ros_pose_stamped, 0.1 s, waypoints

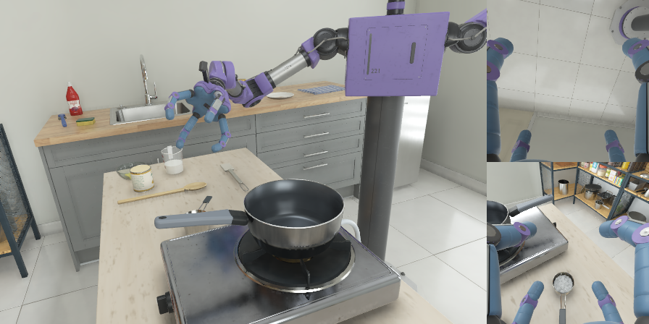R 755 -569 277, 91 -3 -42, -29 -75 -59, 126, tips 0 -73 179, 73 0 179, 0 73 179, -73 0 179. L 432 662 481, 0 0 -100, 0 -100 0, 195, tips 0 110 179, 110 0 179, 0 -110 179, -110 0 179. Camera 1552 -206 531, -89 -26 -38, -26 97 -6
right_pose: {position: {x: 0.7552, y: -0.5690, z: 0.2766}, orientation: {x: -0.784, y: 0.305, z: -0.509, w: 0.181}}
right_gripper: {position: 0.1259}
right_thumb: {thumb_x: 0.0000, thumb_y: -0.0727, thumb_z: 0.1787}
right_index: {index_x: 0.0727, index_y: 0.0000, index_z: 0.1787}
right_middle: {middle_x: 0.0000, middle_y: 0.0727, middle_z: 0.1787}
right_ring: {ring_x: -0.0727, ring_y: 0.0000, ring_z: 0.1787}
left_pose: {position: {x: 0.4324, y: 0.6620, z: 0.4808}, orientation: {x: -1.000, y: 0.000, z: 0.000, w: 0.001}}
left_gripper: {position: 0.1954}
left_thumb: {thumb_x: 0.0000, thumb_y: 0.1098, thumb_z: 0.1788}
left_index: {index_x: 0.1099, index_y: 0.0000, index_z: 0.1788}
left_middle: {middle_x: 0.0000, middle_y: -0.1099, middle_z: 0.1788}
left_ring: {ring_x: -0.1099, ring_y: 0.0000, ring_z: 0.1788}

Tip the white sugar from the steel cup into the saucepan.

right_pose: {position: {x: 0.7590, y: -0.5700, z: 0.2771}, orientation: {x: -0.784, y: 0.330, z: -0.488, w: 0.195}}
right_gripper: {position: 0.1270}
right_thumb: {thumb_x: 0.0000, thumb_y: -0.0726, thumb_z: 0.1787}
right_index: {index_x: 0.0730, index_y: 0.0000, index_z: 0.1787}
right_middle: {middle_x: 0.0000, middle_y: 0.0730, middle_z: 0.1787}
right_ring: {ring_x: -0.0730, ring_y: 0.0000, ring_z: 0.1787}
left_pose: {position: {x: 0.4323, y: 0.6621, z: 0.4807}, orientation: {x: -1.000, y: 0.000, z: 0.000, w: 0.000}}
